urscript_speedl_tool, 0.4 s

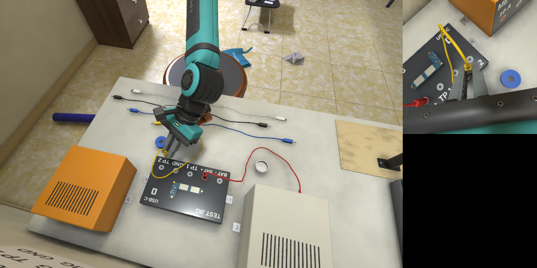R -100 519 235, -45 78 -44, -70 0 71, 11. Camera 607, -1 87 49, 100 1 0

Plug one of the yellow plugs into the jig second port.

speedl(in_tool([0.029, -0.001, 0.058, 0.00, 0.04, 0.00]), a=5)
rq_move(255)
